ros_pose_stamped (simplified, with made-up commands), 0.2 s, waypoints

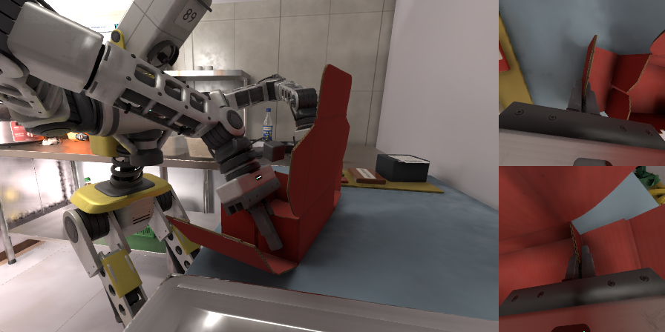R 514 -94 33, 52 3 -86, 2 -100 -2, 2. L 467 228 68, 26 -14 -96, 0 -99 14, 4. Base. Camera 677 -424 249, -53 81 -24, 83 55 1
right_pose: {position: {x: 0.5143, y: -0.0942, z: 0.0329}, orientation: {x: -0.963, y: -0.009, z: -0.268, w: 0.011}}
right_gripper: {position: 0.0024}
left_pose: {position: {x: 0.4673, y: 0.2278, z: 0.0683}, orientation: {x: 0.989, y: 0.008, z: 0.130, w: 0.070}}
left_gripper: {position: 0.0039}
base: {forward: 0.0000, left: 0.0000, turn_left: 0.000}

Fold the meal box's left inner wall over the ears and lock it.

right_pose: {position: {x: 0.5146, y: -0.0972, z: 0.0222}, orientation: {x: -0.956, y: -0.009, z: -0.294, w: 0.004}}
right_gripper: {position: 0.0000}
left_pose: {position: {x: 0.4673, y: 0.2278, z: 0.0783}, orientation: {x: 0.989, y: 0.009, z: 0.129, w: 0.065}}
left_gripper: {position: 0.0005}
base: {forward: 0.0000, left: 0.0001, turn_left: 0.000}
